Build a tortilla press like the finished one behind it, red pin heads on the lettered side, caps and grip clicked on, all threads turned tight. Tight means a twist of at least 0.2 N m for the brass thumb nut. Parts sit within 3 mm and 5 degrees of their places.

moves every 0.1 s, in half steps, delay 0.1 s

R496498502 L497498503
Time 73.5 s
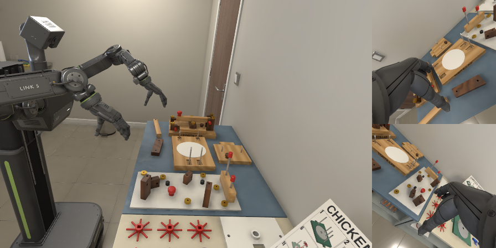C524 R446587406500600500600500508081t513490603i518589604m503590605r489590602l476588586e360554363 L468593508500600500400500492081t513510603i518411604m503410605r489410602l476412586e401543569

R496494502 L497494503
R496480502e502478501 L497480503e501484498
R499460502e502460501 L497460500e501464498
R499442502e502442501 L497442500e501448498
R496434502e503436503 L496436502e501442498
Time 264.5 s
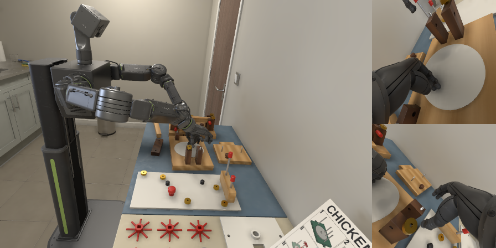C524 R528617458520598506593479531065t512501604i520579605m506578605r491534555l482533550e452556393 L519645502501600501422500562000t511447590i516473599m506471596r490463599l477435592e463565570

hold
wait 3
R499486489t500505500i500495500m500495500
R494478472500504503500t500511500i500489500m500490500
R488496433499508507500t500512500i500488500m500488500
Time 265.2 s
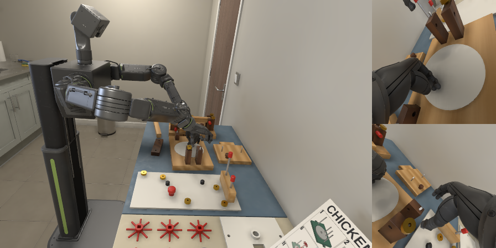C524 R528616458520598506593479531064t512501604i520577605m506577605r491534555l482533550e452555393 L519645502501600501422500562000t511447590i516473599m506471596r490463599l477435592e463565570

R481528397498512512500t500503500i500499500m499499500
R478556366496516515500t501508500i500497500m499497499r500500499l501500499e443516446
R474568352496518515500t500503500i500496500m500497500r500499500l501500500e436530442
R472570348496518517500t500502500i500497500m500497500e432534444
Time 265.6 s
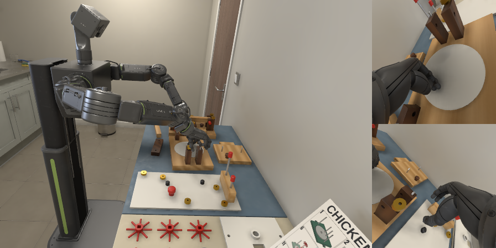C524 R525618444515599505595484526046t513511605i520569605m505569605r491534555l482533549e445556386 L519645502501600501422500562000t511447590i516473599m506471596r490463599l477435592e463565570

R472570348496518517500t500507499i500495499m500494499r500500499l500500499
R473568354496518517500t500501500i500499500m500499500r500500501l500500501
R475568360496518515500t500499500r500500501
R478564384496514512500r500500501
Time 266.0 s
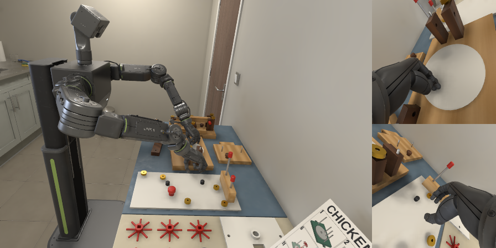C524 R520630419506600502599493516034t513517604i520564605m505563605r491534555l482533549e434561378 L519645502501600501422500562000t511447590i516473599m506471596r490463599l477435592e463566570

R484562412495510509500
R492552447498506506500
R496540473
R499524492
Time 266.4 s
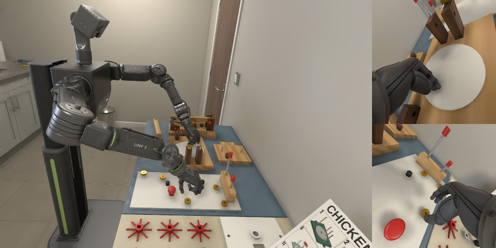C524 R516640402500600500600499509038t513514604i520565605m505565605r492534556l482533550e430565375 L519645502501600501422500562000t511447590i516473599m506471596r490463599l477435592e463566570

hold
hold
hold
hold
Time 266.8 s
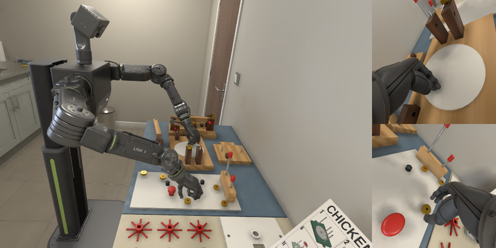C524 R516643401500600500600500509038t513514604i520565605m505565605r492534556l482533550e430566375 L519645502501600501422500562000t511447590i516473599m506471596r490463599l477435592e463566570

R500514503t500505500i500495500m500495500
R500526503
R502532501t500505500i500495500m500495500
R502526501t500504500i500495500m500495500
R502516501t500504500i500495500m500495500
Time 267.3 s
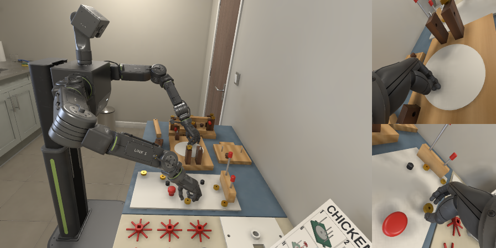C524 R516646401500600500600500509029t513518604i520560605m505560605r492534556l482533550e431567376 L519645502501600501422500562000t511447590i516473599m506471596r490463599l477435592e463566570

Rt500504500i500495500m500495500
Rt500504500i500495500m500495500 Lm492484508
Rt500499500i500498500m500497500
Rt500505499i499498499m500498499r500500499l500500499
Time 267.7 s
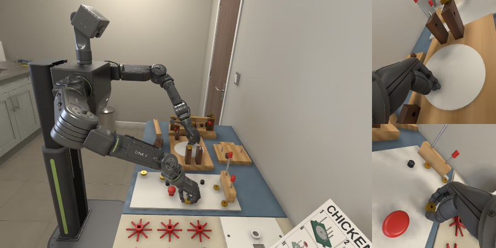C524 R516648401500600500600500509021t513521605i520555606m505555606r492534556l482533550e432567376 L519645502501600501422500562000t511447590i516473599m506471596r490463599l477435592e463566570

Rt501511497i499496498m500497498r500500498l500500498
Rt501516496i499494498m500495498r500500497
Rt501514496m500495498l501500498
Ri499493498m500494497r500500498l501501498
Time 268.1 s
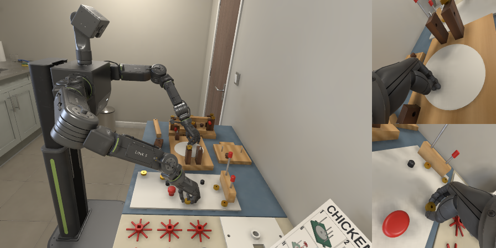C524 R516648401500600500600500509019t513522604i520554605m505554605r492534554l482533549e432567376 L519645502501600501422500562000t511447590i516473599m506471595r490463599l477435592e463566570

Rr500500498
Rr500500498l500500498
Rt501509498i499494499m500496499r500500498l500500498
R502490504r500500498
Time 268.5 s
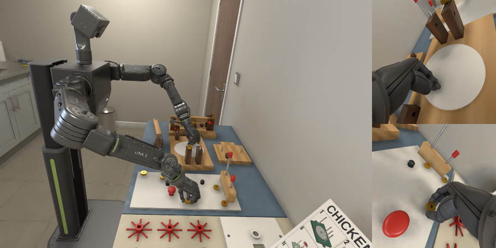C524 R516648401500600500600500509019t513523604i520554605m505554605r492534551l482534546e432567376 L519645502501600501422500562000t511447590i516473599m506471595r490463599l477435592e463566570

R503468513r500500498l500500498
R508448538r500501498
R516436572
R520432605500498500500
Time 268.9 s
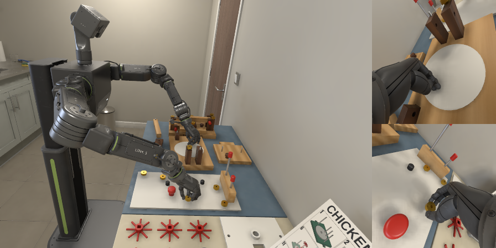C524 R516644403500600500600500508019t513523604i520554606m506554605r492534549l482534544e431566376 L519645502501600501422500562000t511447590i516473599m506471595r490463599l477435592e463566570

R525432624500496500500
R527432631t501512497m499495498r500501499l500501499
R529434632500496500500t501513497i499493498m499494498e564470548
R528434634500496500500e567468554
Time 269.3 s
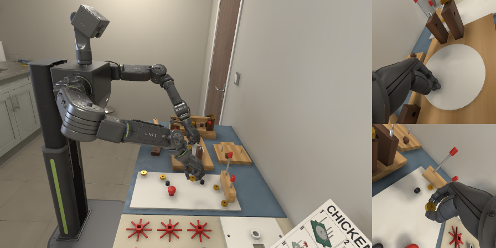C524 R520633421500600500600500510019t513523604i520554606m505554605r492535548l482534544e438563380 L519645502501600501422500562000t511447590i516473599m506471595r490463599l477435592e463566570

R528434634500496500500r500501499l500501500e569462564
R526434632500496500500t501513496i499492497
R526434630500496500500
R523448620
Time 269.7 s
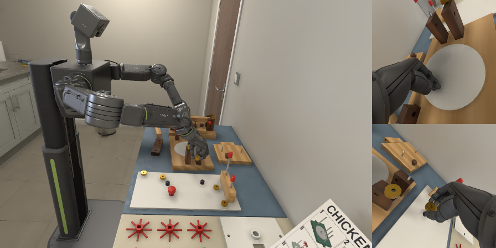C524 R525622442500600500599500512018t513523604i520554606m505553605r492536547l482535543e449557389 L519645502501600501422500562000t511447590i516473599m506471595r490463599l477435592e463565570

R521472600500496500500t501509498i499495499m500497499
R515498574
R508516540
R505520517t500509498
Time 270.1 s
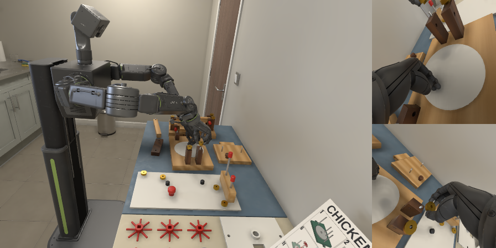C524 R528616460500600500599500514019t513523604i520555606m505554605r492536547l481535543e458555400 L519645502501600501422500562000t511447590i516473599m506471595r490463599l477435592e463565570

hold
R502508501
hold
hold
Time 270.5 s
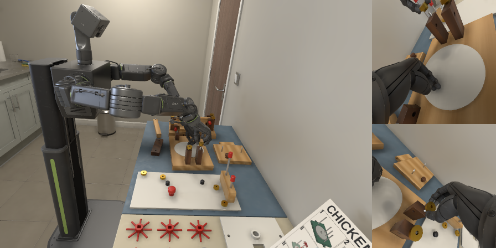C524 R529618462500600500599500514019t513523604i520554606m505554605r492536547l481535543e459556402 L519645502501600501422500562000t511447590i516473599m506471595r490463599l477435592e463565570

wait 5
R501500498
hold
hold
R503502500
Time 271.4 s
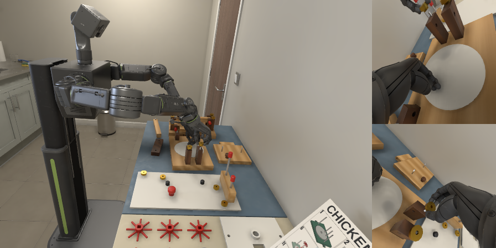C524 R529618462500600500599500514019t513523604i520554606m505554605r492536547l481535543e459556402 L519645502501600501422500562000t511447590i516473599m506471595r490463599l477435592e463565570

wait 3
Re502494504
R498502499
R498504499501500498500
R500508497
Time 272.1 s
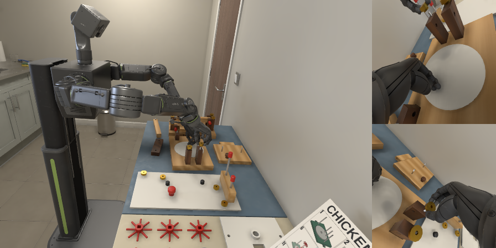C524 R529618462500600500599500514019t513523604i520554606m505554605r492536547l481535543e459555402 L519645502501600501422500562000t511447590i516473599m506471595r490463599l477435592e463565570

R501508498
R501508498
R502506501
R502506501
